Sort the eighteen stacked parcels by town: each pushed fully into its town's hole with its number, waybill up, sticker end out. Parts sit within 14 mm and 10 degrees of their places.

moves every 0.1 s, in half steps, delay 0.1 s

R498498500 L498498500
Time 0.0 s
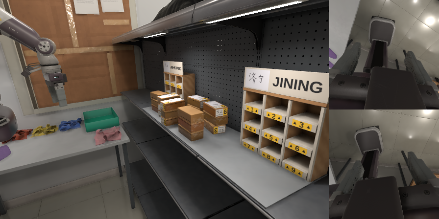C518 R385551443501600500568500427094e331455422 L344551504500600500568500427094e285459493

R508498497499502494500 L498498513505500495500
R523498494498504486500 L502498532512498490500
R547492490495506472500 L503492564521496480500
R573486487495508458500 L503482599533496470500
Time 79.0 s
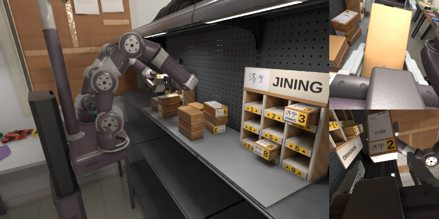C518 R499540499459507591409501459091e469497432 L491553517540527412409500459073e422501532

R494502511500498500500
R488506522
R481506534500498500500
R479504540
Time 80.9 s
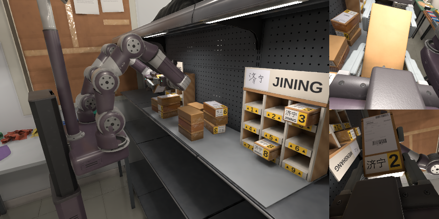C518 R493542513458507590410500457073e467497438 L491553517540527412409500459073e422501532

hold
hold
hold
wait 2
R506502489492506512500 L489492518
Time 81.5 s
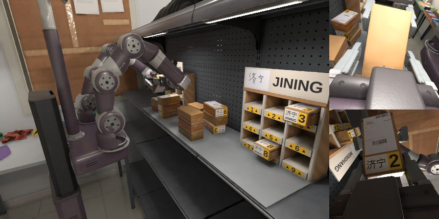C518 R493542513457507590410500457073e467497438 L491553517540527412409500459091e422501532

R518506477480514528500 L480486538
R532510460470526548500 L474482551
R543514446464534563500 L475480555
R552516434462542572500 L484480560503494495500
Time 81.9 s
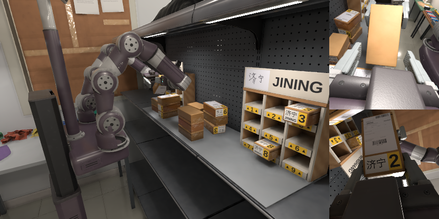C518 R498544507468513594409469473073e465495433 L487550526540527412409500459091e419502536

R555516430464546573500 L502478560508486488500
R558516423471550576500 L534466553517470479500
R559516419475554577500 L562452542523456470500
R560516414479556577500 L574438530523448468500
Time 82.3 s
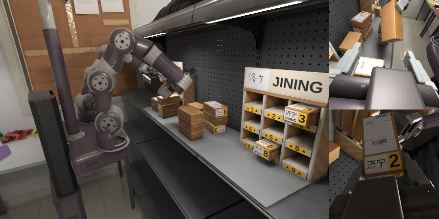C518 R511548492491525596438423514073e461493427 L491545539556529422417514445091e415499535

R560516410485558576500 L575430522521444468500
R561514408491562575500 L567420521519440470500
R559514407494564572500 L557416523514438475500
R558514401498566571500 L543418527507436481500
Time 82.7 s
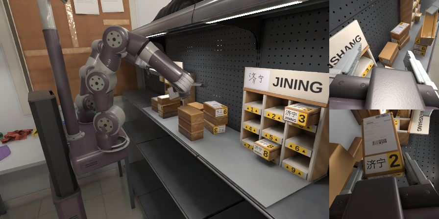C518 R524552472516537592501407537073e458491423 L506529544587522456451539422091e408492523

R557512397503568566500 L529428525500436486500
R556510391509570565500 L512454522489434494500
R551510386513572565500 L497488519481432505500
R549508382519574562500 L481534507471438519500
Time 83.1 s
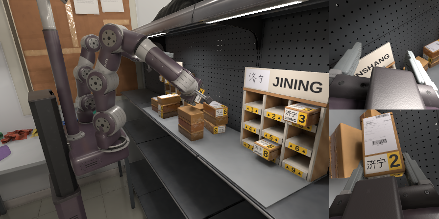C518 R537554449539547579560422517073e459490419 L512517549599515501495538407091e399488511

R548504380522576557500 L466572494462444529500
R548502378527578552500 L455598477459450535500
R547500374531580549500 L449610462459458542500
R547498372536580543500 L444612449459468546500e499486492
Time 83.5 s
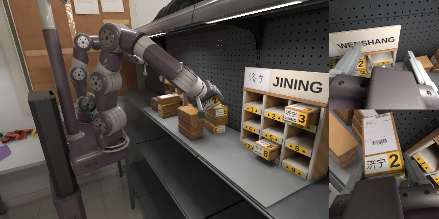C518 R547556423558554561582456462073e461491414 L505534547586541531527514405091e393488506

R547494372537578536500 L443612439460474548500e512486498
R545494374534572531500 L447608440465482547500
R542496389530564523500 L454598447473488541500
R543496432519542513500 L470578469481492530500
